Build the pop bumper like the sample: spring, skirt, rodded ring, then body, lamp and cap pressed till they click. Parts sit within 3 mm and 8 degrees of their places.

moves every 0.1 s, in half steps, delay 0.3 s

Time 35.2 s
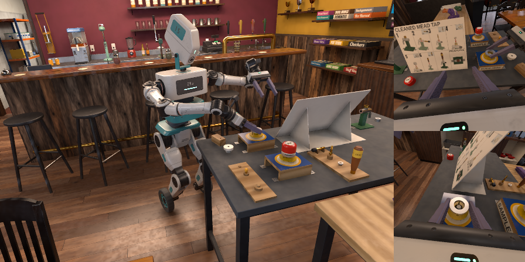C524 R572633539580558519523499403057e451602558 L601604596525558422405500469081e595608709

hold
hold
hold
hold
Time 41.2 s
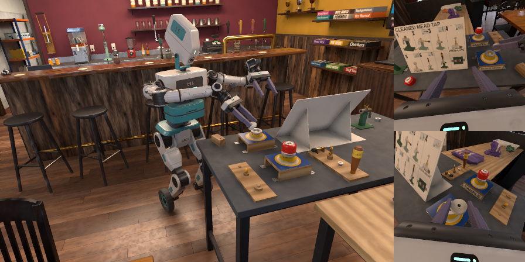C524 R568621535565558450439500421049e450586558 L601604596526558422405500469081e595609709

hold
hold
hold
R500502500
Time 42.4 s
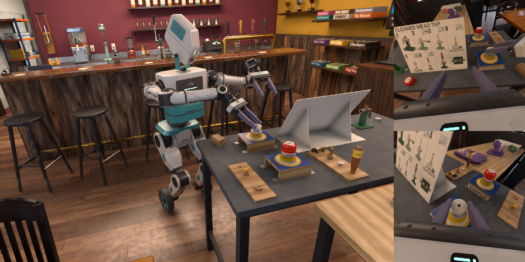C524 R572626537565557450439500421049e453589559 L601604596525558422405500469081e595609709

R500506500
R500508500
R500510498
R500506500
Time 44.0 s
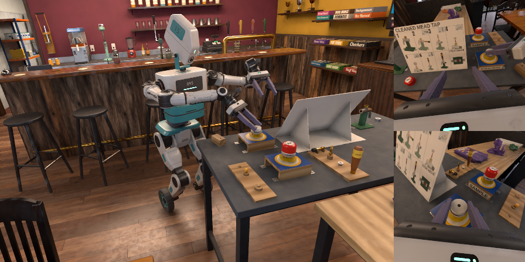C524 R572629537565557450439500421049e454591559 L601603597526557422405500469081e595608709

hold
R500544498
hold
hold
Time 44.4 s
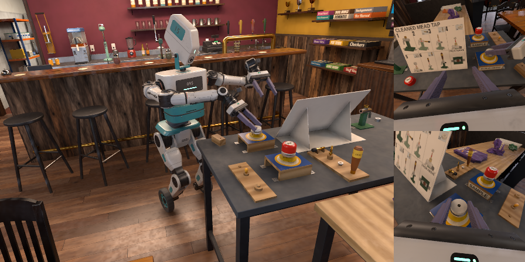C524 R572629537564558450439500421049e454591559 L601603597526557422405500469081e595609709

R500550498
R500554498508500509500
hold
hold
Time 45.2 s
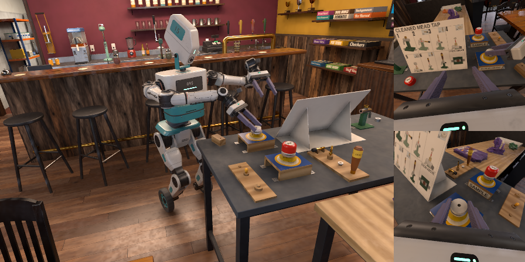C524 R572629537564558450439500421049e454591559 L601603597526557422405500469081e595609709

R500514498e500496500
R500514498500498502500
hold
hold
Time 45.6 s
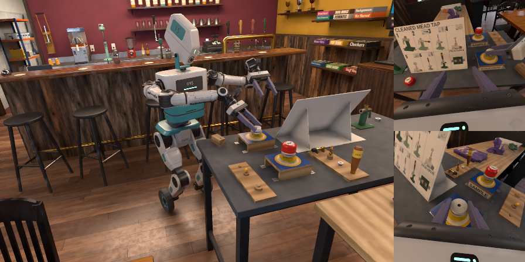C524 R572629537564558450439500421049e454590559 L601603597526558422405500469081e595608709

hold
R500508498
R500502498500500500500
R500498500
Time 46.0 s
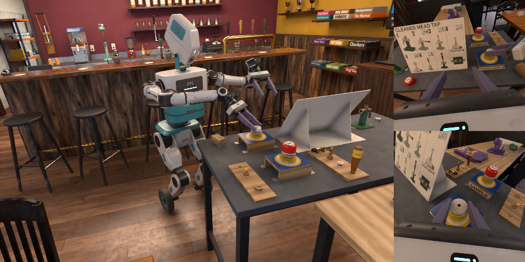C524 R572629537565558450439500421049e454590559 L601603596525558422405500469081e595608709

R500496500
hold
hold
hold
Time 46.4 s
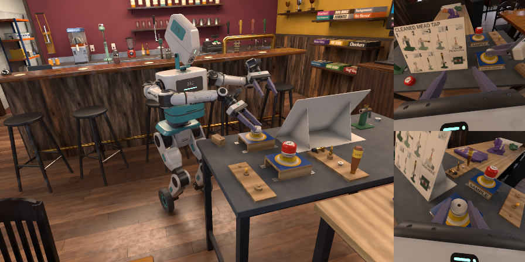C524 R572629537565558450439500421049e454590559 L601604596525558422405500469081e595608709

R500500500
R500502500500500500522
hold
hold
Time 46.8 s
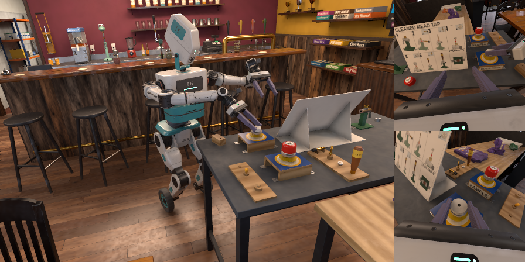C524 R572629537565558450439500421049e454590559 L601604596525558422405500469081e595608709

hold
R500502500
hold
R500500500
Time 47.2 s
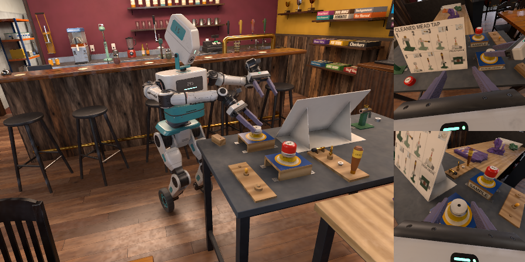C524 R572629537565558450439500421071e454590559 L601604596525558422405500469081e595608709

R498484500
R493466497500500500496
R483456474498504498500
R474456446498506498490
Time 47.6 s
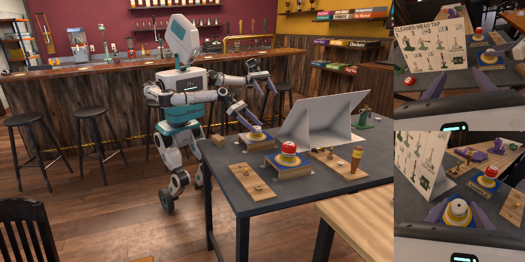C524 R571628537565558450439500421071e453590559 L601604596525558422405500469081e595608709

R468468420500508498500
R465478404498510498494
R462488399498512498500
R462490399497512496494e474498490
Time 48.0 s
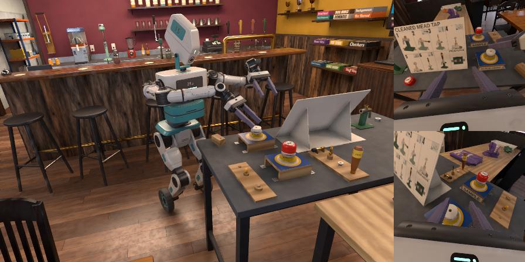C524 R565619523563556446435500424055e449586557 L601604596525558422405500469081e595608709

R463494401497510496500e476500492
R462498399495510497495e487502494
R462506399496512499500
R463506401497512496494
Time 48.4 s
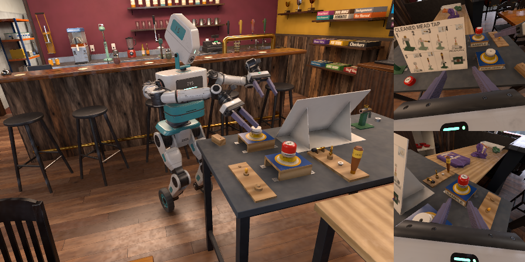C524 R558617504560554441430500429049e443586555 L601604596525558422405500469081e595608709

R463516405497510496500
R466526408498510498497
R474542421498508498500
R479556439498506498500
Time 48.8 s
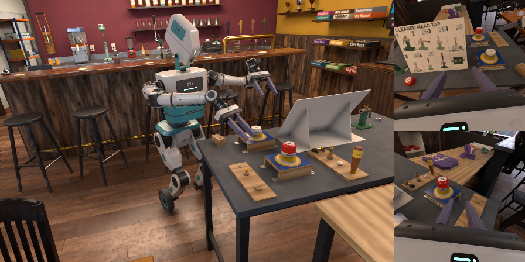C524 R548620479555552435424500436035e442589555 L601604596525558422405500469081e595609709

R487566460498506498500
R494566477
R498558488
R499544496
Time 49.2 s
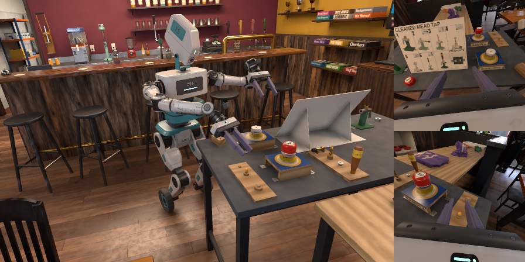C524 R544632468552551432421500439035e446595556 L601604596525558422405500469081e595609709

R500524500
hold
hold
R502510498500500500495
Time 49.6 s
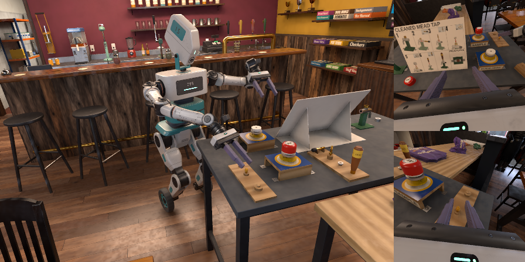C524 R544640467552550431421500439035e448600557 L601604596525558422405500469081e595609709

R503520495500500500491
R504526497
R504520497
R502512498
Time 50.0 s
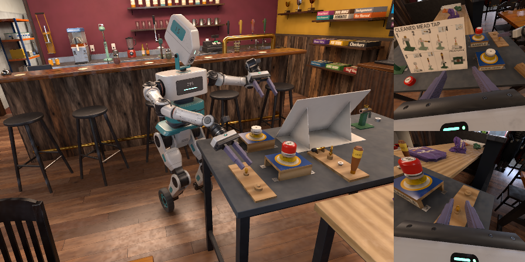C524 R544642466552550431420500439035e449601557 L601604596525558422405500469081e595609709

hold
hold
R500500500500500500474
hold
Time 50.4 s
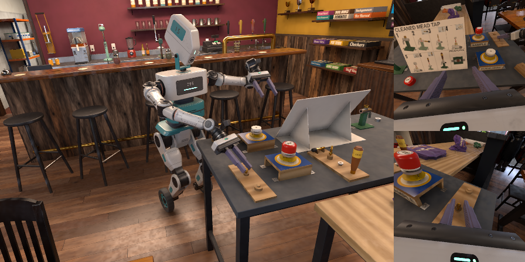C524 R545645466552550431421500439026e450603558 L601604596525558422405500469081e595609709

hold
hold
hold
hold
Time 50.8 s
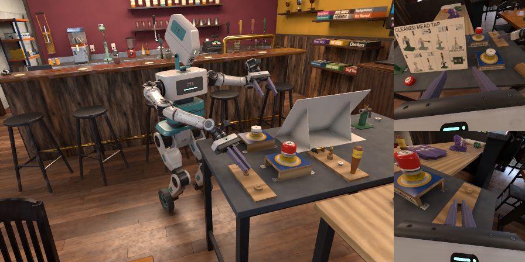C524 R545645466552550431421500439012e450603558 L601604596525558422405500469081e595609709

R500484500
R503466506
R511454531500496500500
R522454559500494500500
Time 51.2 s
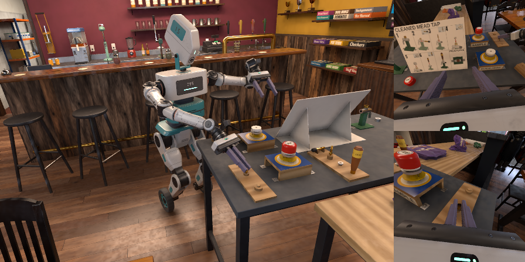C524 R545643466552550431420500439012e450602558 L601604596525558422405500469081e595609709

R528458578500492500500
R531458586500490500500
R532460590502490500500e485470492
R534460592502490500500e493472495
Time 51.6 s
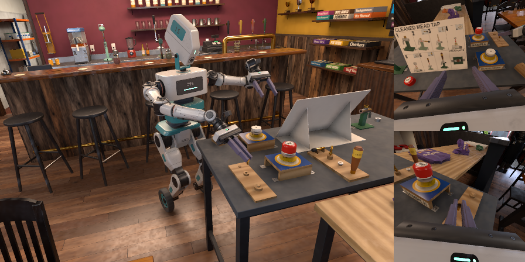C524 R549634477555550433423500436012e444598555 L601604596525558422405500469081e595609709

R532466592502490502500e500480500
R534470594502490500500e509482503
R535474596500490500500 Le500502500
R535476596500490500500
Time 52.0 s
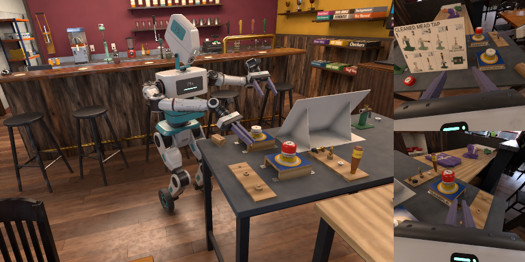C524 R557625500561550438429500430012e442592554 L601604596525558422405500469081e595608709

R535476598500490500500
R535484598502490502500
R534486590502490502500
R530490580500490500500
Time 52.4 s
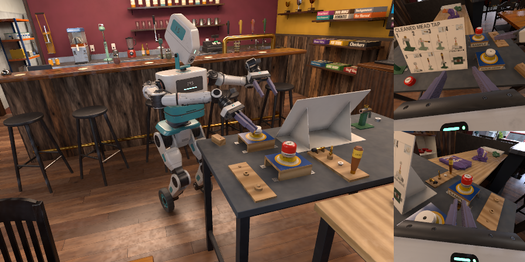C524 R565620521565550443434500425012e446588556 L601604596525558422405500469081e595608709

R520504555
R511518531500496500500
R504518513
hold
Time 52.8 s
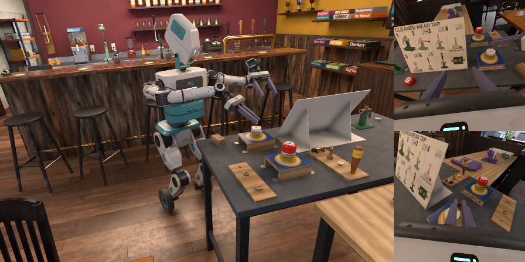C524 R571619536568551447438500422012e451587558 L601604596525558422405500469081e595608709

hold
hold
hold
hold
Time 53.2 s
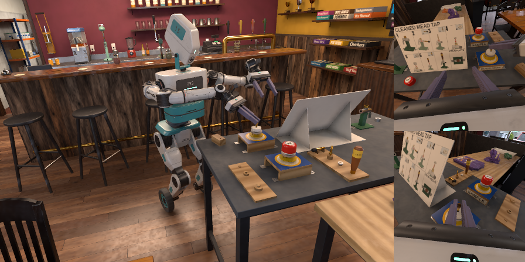C524 R571621537568551448439500421012e451589558 L601604596525558422405500469081e595608709

R500500500
R500502502498500500500
R500506502
R500508502
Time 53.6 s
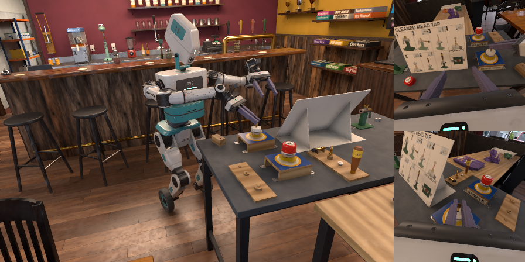C524 R571621537568551447439500421012e451589558 L601604596525558422405500469081e595608709

R500506500
R500506500
R500510500
R500512500
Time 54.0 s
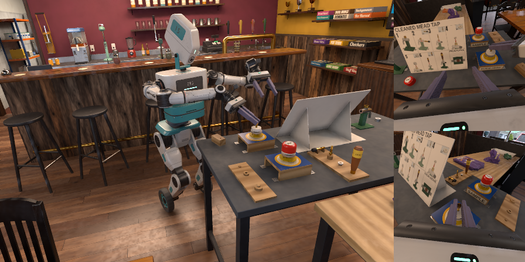C524 R571622537568551447439499421012e451589558 L601604596525558422405500469081e595608709

R500512500
R500510500
hold
hold
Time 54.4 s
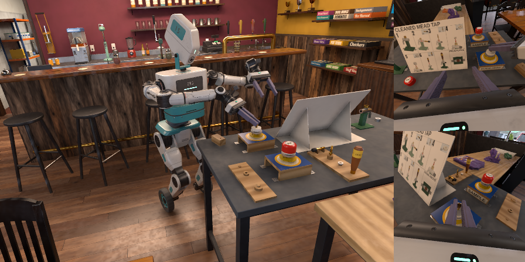C524 R571624537568551447439500421012e452591558 L601604596525558422405500469081e595608709

hold
R500510500
R500518500503500504500
R502526500505500505500
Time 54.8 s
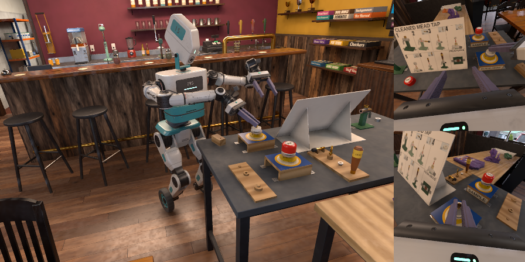C524 R571624537568550447439499421012e451591558 L601604596525558422405500469081e595608709

R502534498
R502538498505500505500
R502542498505500507500
hold
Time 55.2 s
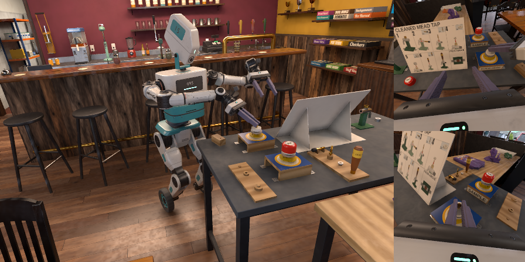C524 R571625537568550447439500421012e452591558 L601603597526557422405500469081e595608709

hold
hold
R502532498
R502524498503500506500
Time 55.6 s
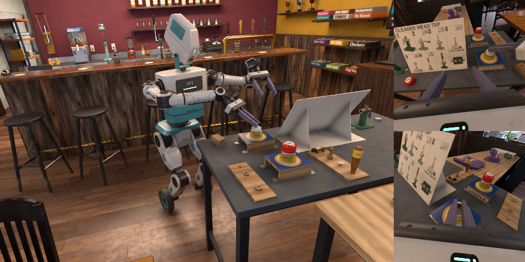C524 R571625537568550447439500421012e452592558 L601603597526557422405500469081e595608709

R502514500500500502500
R500506500
R502502500500500502500
R500498500500500500500
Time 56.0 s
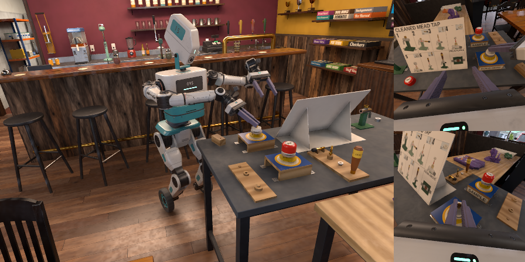C524 R571625537568550447439500421012e451592558 L601604597526558422405500469081e595608709

R500496500
hold
hold
R502498500 L518504501500498500500
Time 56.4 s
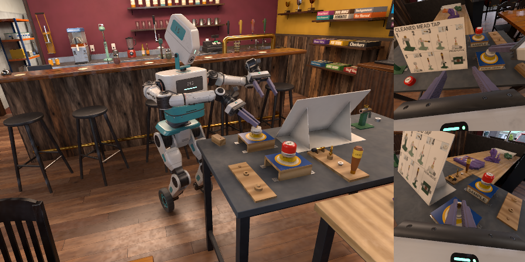C524 R571625537568550447439500421012e451592558 L601604596525558422405500469081e595608709

R500502500500500500522 L541508501500496500500
L565512503498494498500
R500498500 L584518504498490498500
R496484503 L596520504498488498500
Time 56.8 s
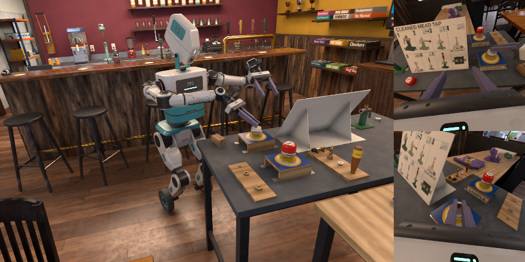C524 R571625537568550447439500421012e451592558 L607605596527557423406500467081e595608710

R490466502 L604522505498488498500
R468454493e470466489 L607524506498488498500
R446448481e446468481 L604528505498488498500
R428450468e425476476 L600530503495488497500
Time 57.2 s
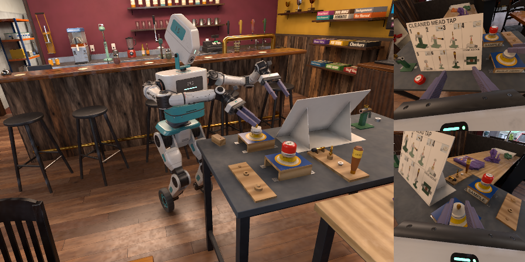C524 R570621537568550447439500421034e450590558 L626609597533556424408500460081e594609712

R416456462e415478478 L600534503495488497500
R412462458 L600538505498488498500
R411468456 L600540503498488498500
R409474455 L598544504497488496500
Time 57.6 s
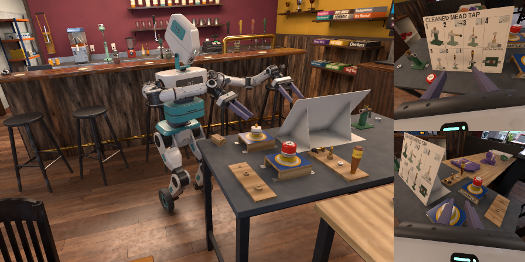C524 R555610532568550447439500421034e435584553 L649615597540554426412500453081e594612709

R409476455 L596548504497488496500
R414482458 L594548504498488498500
R421488463e422496509 L594548502498490498500
R443502473 L585550502497490496500
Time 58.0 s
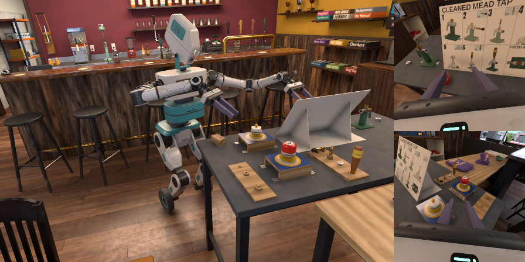C524 R535604522569550447439500421034e415583552 L671625598546552428416500446081e594615701

R467514483 L573550500497490496500
R486516492 L546548498
L520540497
L506522497
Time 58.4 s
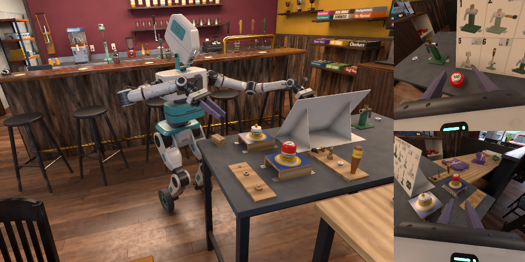C524 R522603516569550447439500421034e402584554 L689636599552550431420500440081e594616688

hold
hold
hold
L501510496
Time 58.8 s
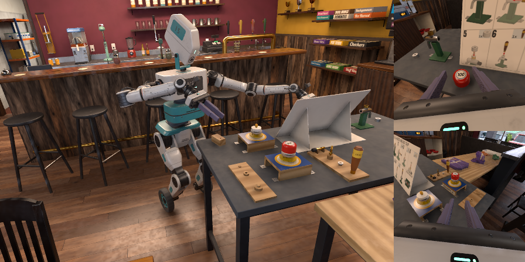C524 R521604516568550447439500421034e401584554 L692642598553550431420500440081e594617685

L503520493500500500495
L503528491
L503528493500500500491
L503528493
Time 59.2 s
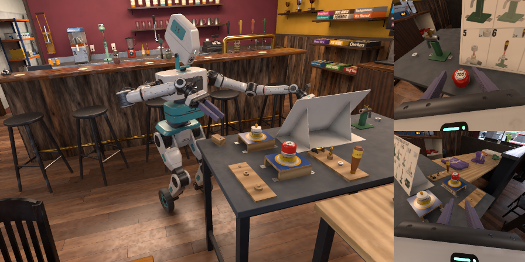C524 R521604516568550447439500421034e401584554 L692645597553550431420500439081e593617684

L503524495
L504514497
hold
hold
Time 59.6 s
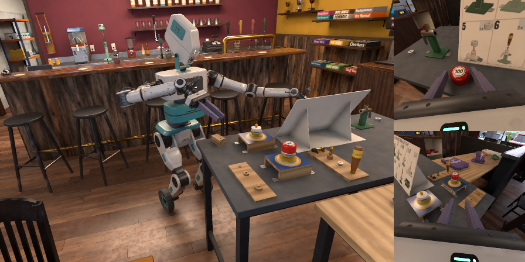C524 R521604516568550447439500421034e401584554 L693650596553550431420500439072e593618681

L500500500500500500460
L500500500500500500460
L500500500500500500460
hold
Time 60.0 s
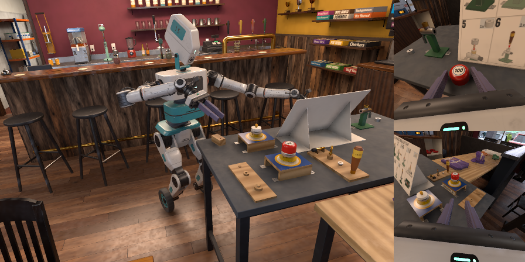C524 R521604516568550447439500421034e401584554 L693651596553550431420500440072e592618680

hold
L500500500500500500460
L500500500500500500490
L500500500500500500490
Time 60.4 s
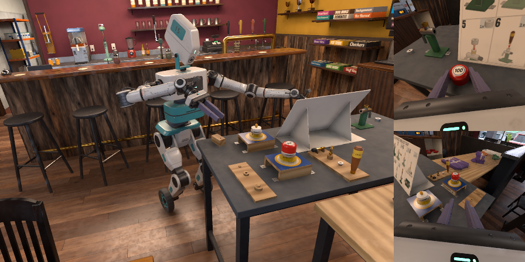C524 R521604516568550447439500421034e401584554 L693651596553550431420500440058e592618680

L500500500500500500490
hold
hold
hold
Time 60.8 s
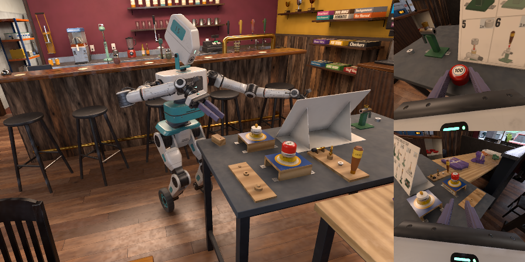C524 R521604516568550447439500421034e401584554 L693651596553550431420500440058e592618680

hold
hold
L494484499
L481466495
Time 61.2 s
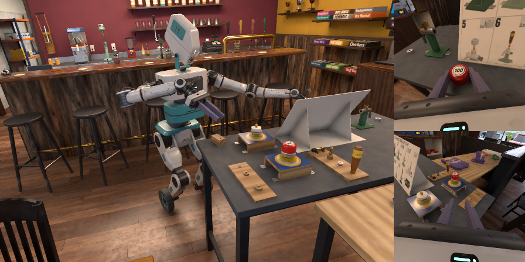C524 R521604516568550447439500421034e401584554 L693651596553550431420500440058e592618680

L455462483502502502500
L426468472502506502500
L409468467502508502500
L403468466500508502500
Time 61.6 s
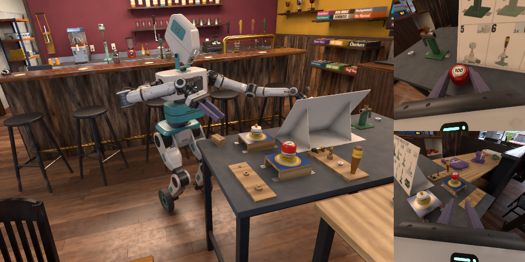C524 R521604516568550447439500421034e401584554 L686644593552551431420501440058e593619686

L401468464501508504500e496510523
L400468462503508504500
R500500500 L400466462502508502500
L400468462502508502500
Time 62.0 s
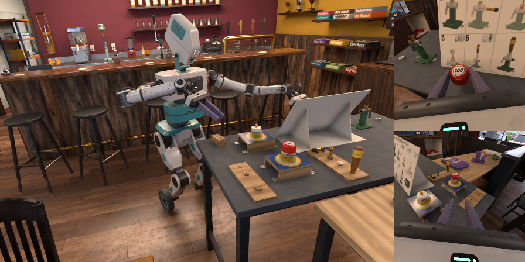C524 R521604516568550447439500421034e401584554 L664637586548552429417500444058e593622694

L403468464502508502500
L402470462502508502500
L400472462502508502500
L398474463502508502500
